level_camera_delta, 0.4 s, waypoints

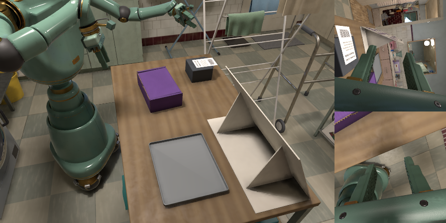R -243 488 815, 25 97 -7, 7 -9 -99, 44. L 132 500 1237, 51 4 -86, -31 -92 -23, 44. Base. Camera 726, 0 68 74, 100 0 0

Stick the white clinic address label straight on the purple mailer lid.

R500500500 L500500500 B508586411
